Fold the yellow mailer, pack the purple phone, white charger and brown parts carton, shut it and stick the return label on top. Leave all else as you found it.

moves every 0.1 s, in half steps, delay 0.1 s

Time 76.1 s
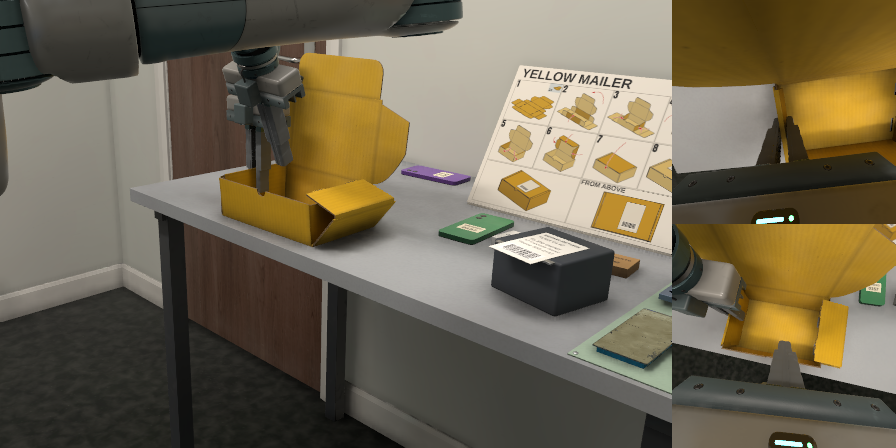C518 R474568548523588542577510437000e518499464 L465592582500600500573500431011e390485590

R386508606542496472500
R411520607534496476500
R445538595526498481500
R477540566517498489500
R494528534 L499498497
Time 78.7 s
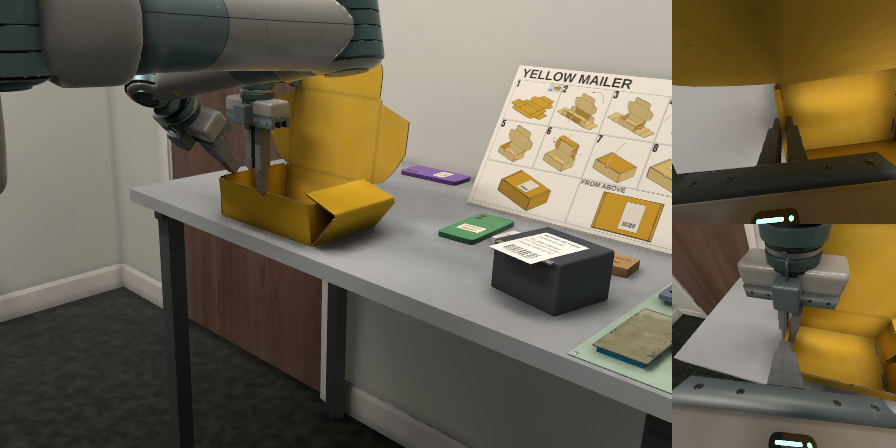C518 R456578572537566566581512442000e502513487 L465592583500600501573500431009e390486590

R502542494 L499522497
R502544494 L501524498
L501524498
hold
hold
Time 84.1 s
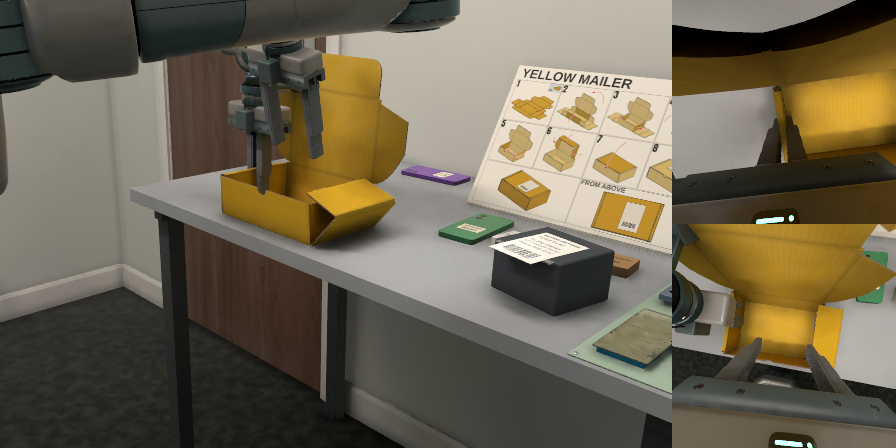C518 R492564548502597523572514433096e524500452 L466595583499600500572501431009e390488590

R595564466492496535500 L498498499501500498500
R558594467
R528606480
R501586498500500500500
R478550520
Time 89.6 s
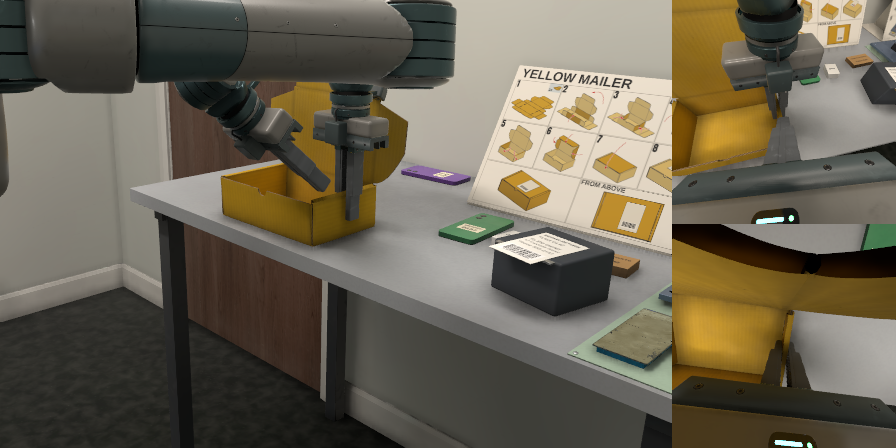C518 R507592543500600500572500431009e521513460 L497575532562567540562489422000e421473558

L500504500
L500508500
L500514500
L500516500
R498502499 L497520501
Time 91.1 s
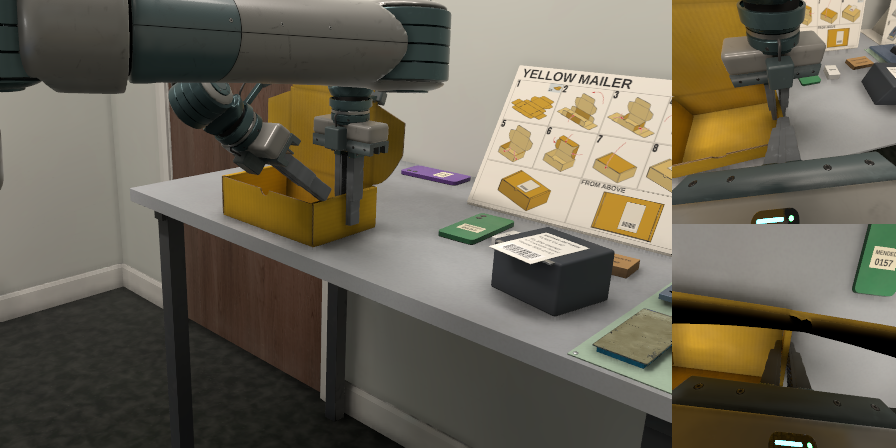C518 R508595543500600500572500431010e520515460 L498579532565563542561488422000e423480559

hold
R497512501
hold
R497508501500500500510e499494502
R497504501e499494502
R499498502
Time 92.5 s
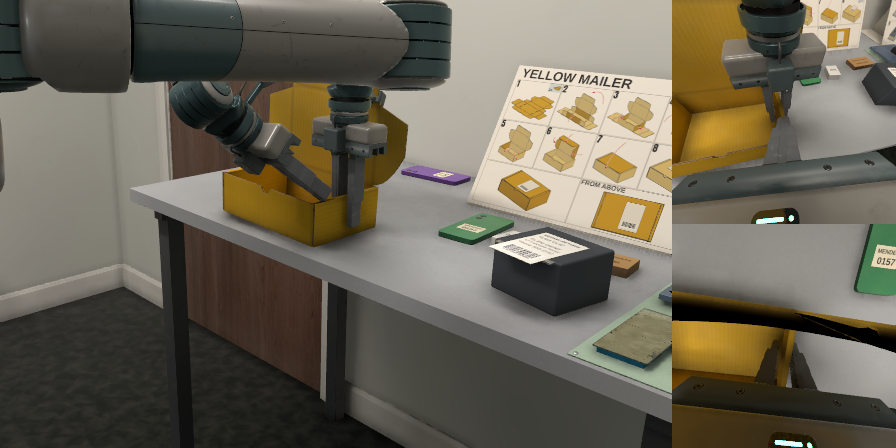C518 R507595543500600501572500431020e520514460 L498579533565563542562488422000e423480559

hold
R501502503
hold
R501502503
R501502503
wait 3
R506498500500504500506 L497516497494504511500
R511492500500506500500 L497488497494506511500
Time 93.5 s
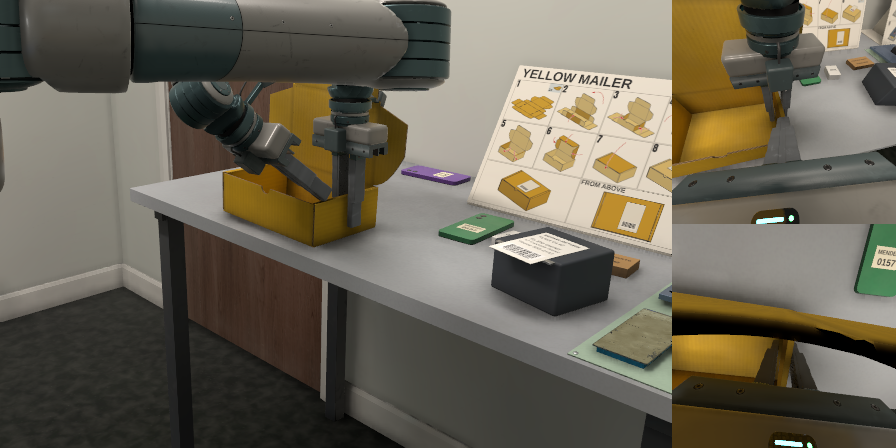C518 R507595543500600501572500430026e520514460 L498579533565564541561488422000e423479559

R511468500 L489462490495506509500e480452502
R505438498 L476440485494502504540
R497408497 L446438509485490499540
R493400491 L418458547472476496540
R482414462 L400478586462464495540e393494611
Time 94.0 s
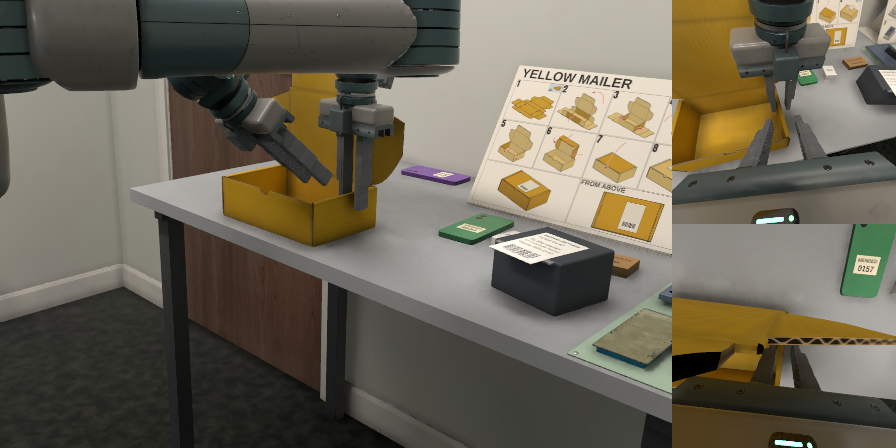C518 R509585543500600501570500429026e521509459 L493571532563568538562485423054e418471560

R472438429 L391486606456458493540e367502625
R464452398 L386486608453454494529e352506619
R459456382 L382484605453452494500e337508612
R457456377 L382484607455452495500e329510599
R457456377 L381486609457450495500e323512586
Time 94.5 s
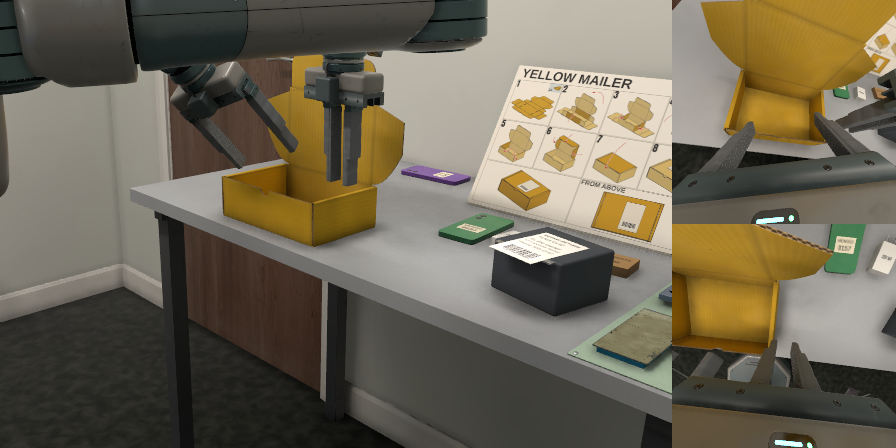C518 R503572526501600501570500429026e526501446 L470568554555577533580461455110e391470584

R456456378 L381486609459450496500e323512569
R456458378 L381486609458448498500e320512553
R457458377 L382486607460448499500e321514539
R458458379 L382486607462446499500e326518525
R463462389497498503500 L384486607464446500500e330540519
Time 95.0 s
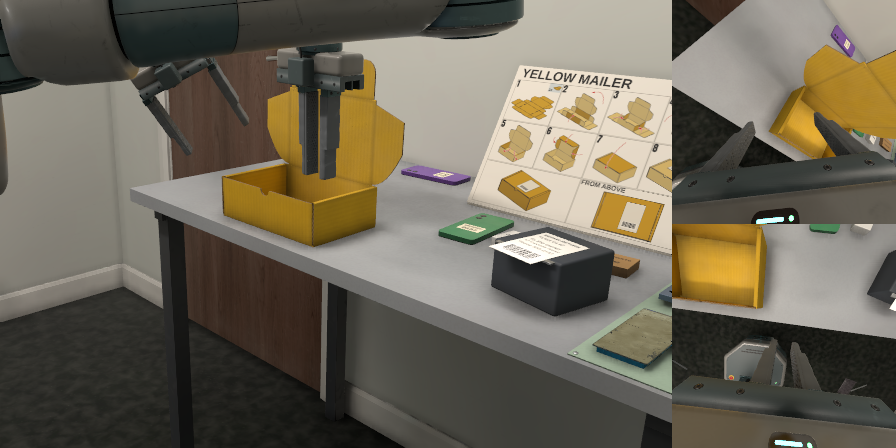C518 R494562498501600502570500429026e530495421 L443564579545585526588452505110e344473600

R467468406 L385488610464444500500e337552510
R478480437 L386494612466444501500e356552500
R488490468497500501500 L388502613465442503500e371544493
L390508614467442503500e392540487
L391514616469442504500e410536485
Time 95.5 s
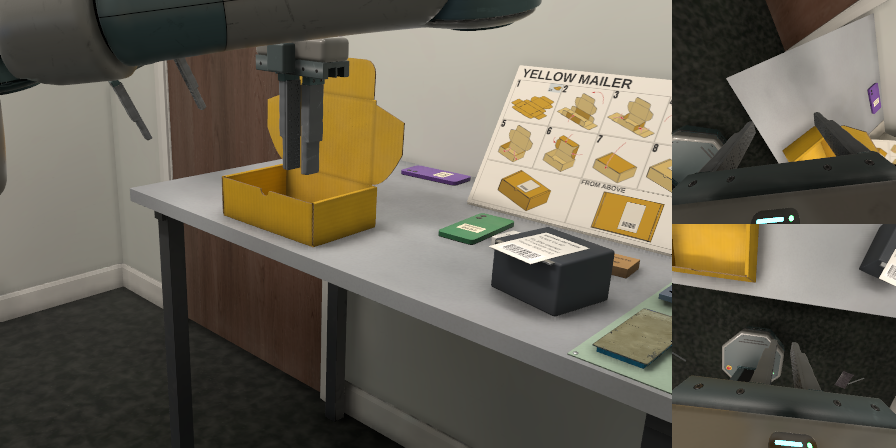C518 R490558486500600501571500429026e530493411 L421563601536591520578458547110e318481600

L393516617471442505500e424542486
L395518618473440505500e438546489
L393518617475440506500e450546491
L393518617476440508500e465530492
L393518617478440509500
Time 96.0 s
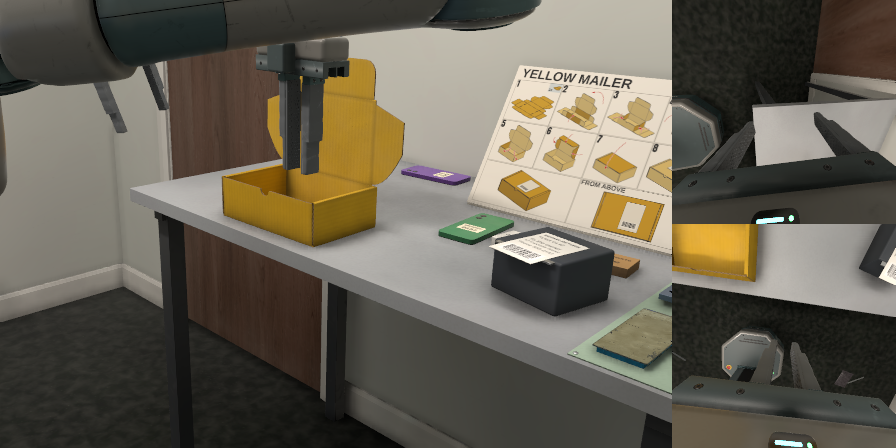C518 R490558486500600500571500429026e530493411 L397568628525596512547477585110e299491597

L396518616480438510500
L396518616480438510500
L395518618481438510500e518504509
L395518618483438511500e531498513
L399516613485438514500
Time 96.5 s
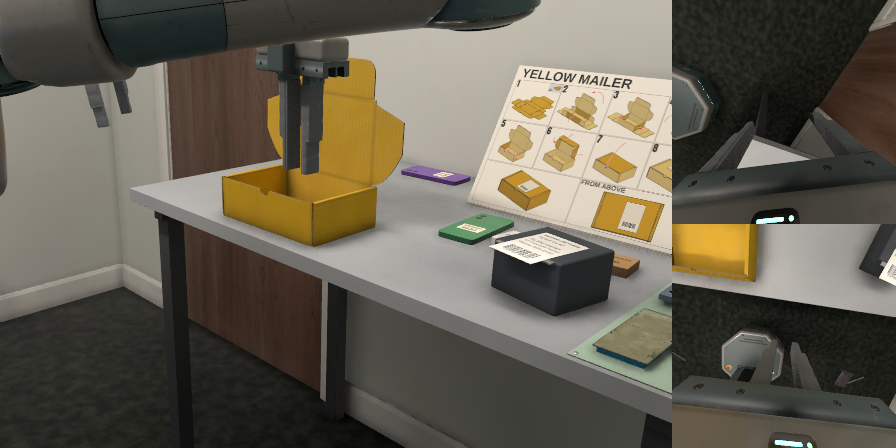C518 R490558486500600500571500429026e530493411 L375572653514599505505494600110e299494597

L412514598489446513500
L430510579492458510500
L456504548497474508500
L479500522
hold
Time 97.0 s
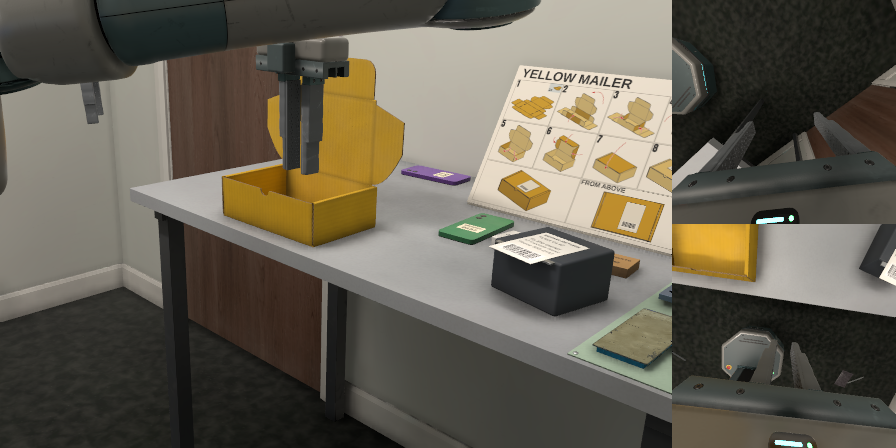C518 R490558486500600500571500429026e530493411 L361575669507600501477501597110e305494600

hold
hold
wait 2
R499498497
R498498495 L499494496
L500494494
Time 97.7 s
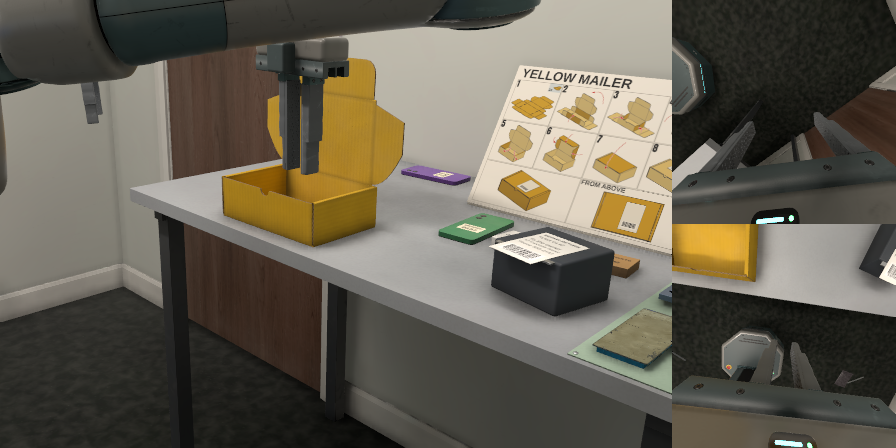C518 R490558486500600500571500429026e530493411 L361575669507600502477500597110e306494600

hold
R499498496
hold
hold
B500501499
B501503494
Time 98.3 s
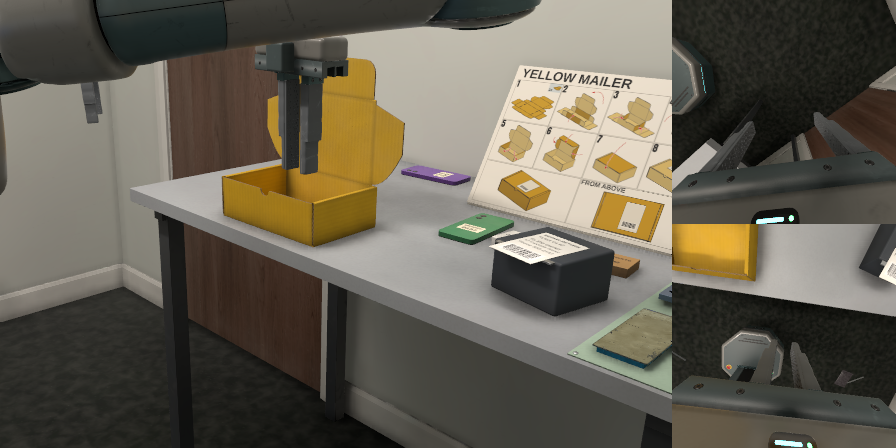C518 R489558486500600500571500429026e530493411 L361574669507600502477500597110e305494600

B502507484
B504512474
B505517464
B507521456
B508525447
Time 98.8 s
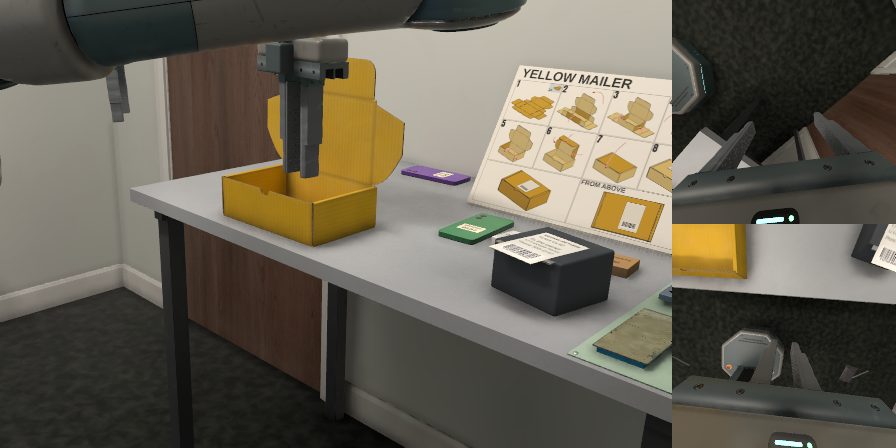C518 R490558480500600500564500423026e525493404 L379574674507600501486500599110e315494608

B509528439
B510530433
B512533428
B513535424
B513536421
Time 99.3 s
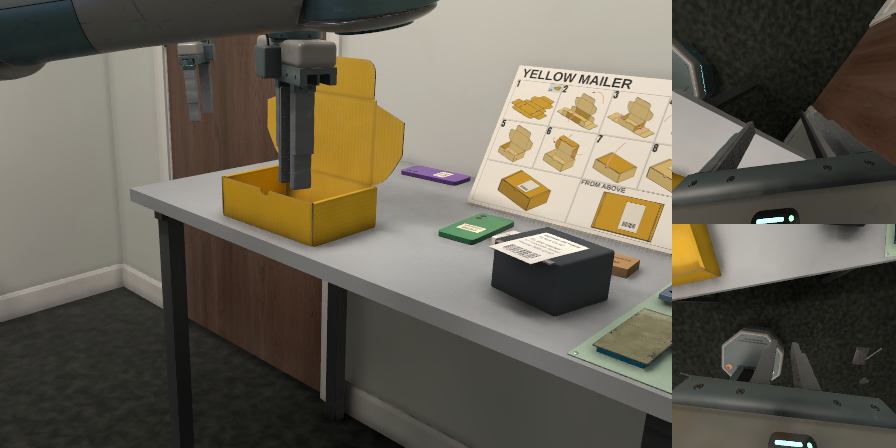C518 R488558465500600500543500410026e505493384 L428574680507600499510500599110e348494631

B513536419
B513537419
B513536420
B513535423
B512533427
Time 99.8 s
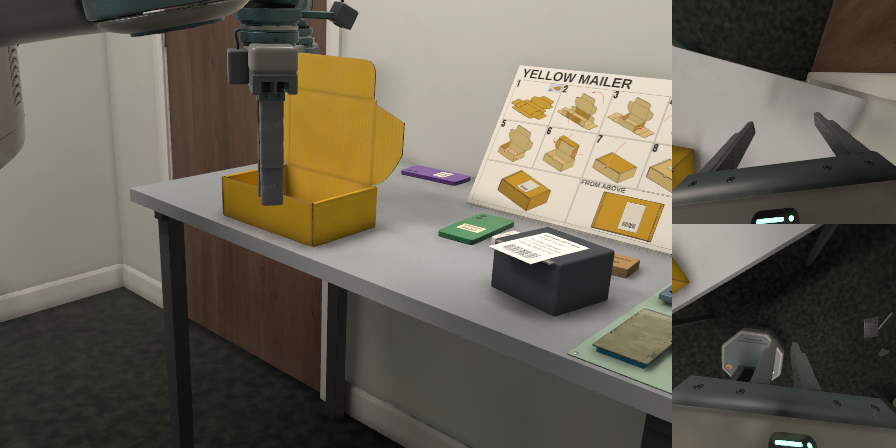C518 R481558447500600500512500401026e466493363 L493574670506600497542500591110e407494650

B511531432
B510528438
B508525445
B507522453
B505518461
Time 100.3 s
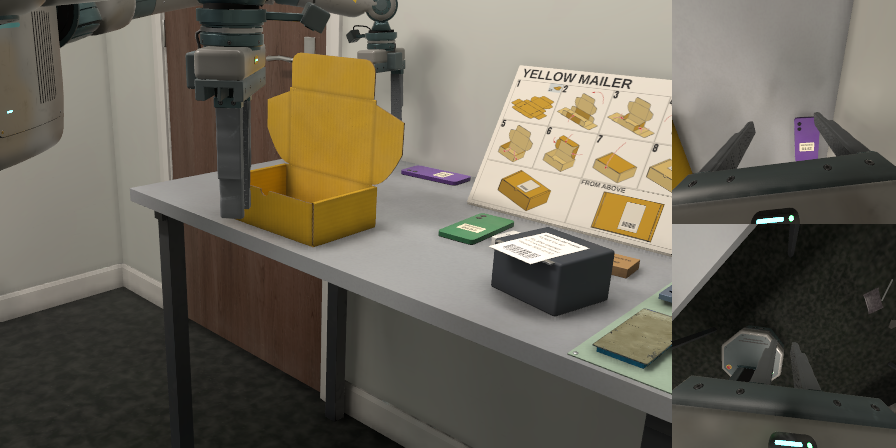C518 R473558436500600500490500401026e440493357 L534574651505600496561500579110e446494651

B504513471
B503508481
B501504491
hold
hold
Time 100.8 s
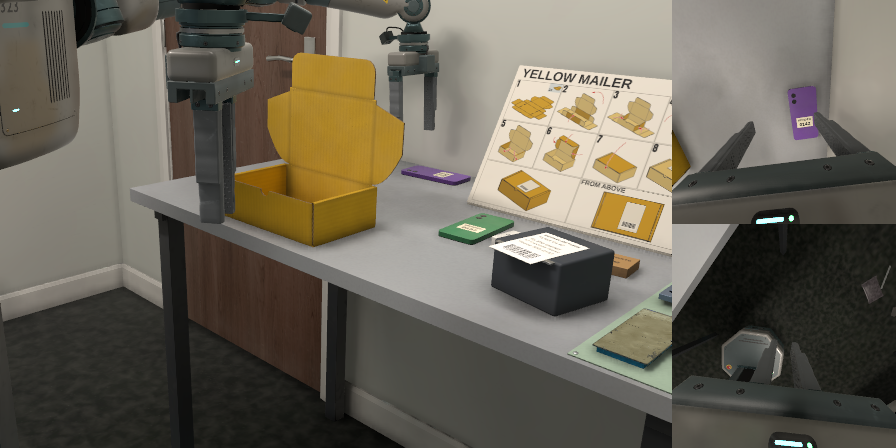C518 R470558433500600500483500401026e432493357 L545574643505600496566500575110e457494649

hold
hold
hold
hold
hold
L512516502
